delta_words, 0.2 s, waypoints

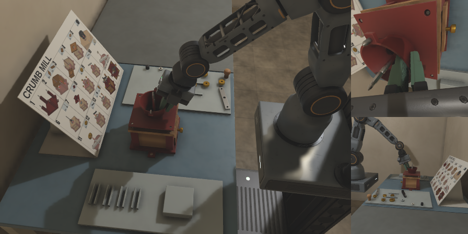R -18 625 576, -38 92 6, 92 38 -12, 8. Base. Camera 782, 1 77 64, 100 -2 0

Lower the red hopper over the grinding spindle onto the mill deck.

R down 3 tipaway 0 close 8 B500500500
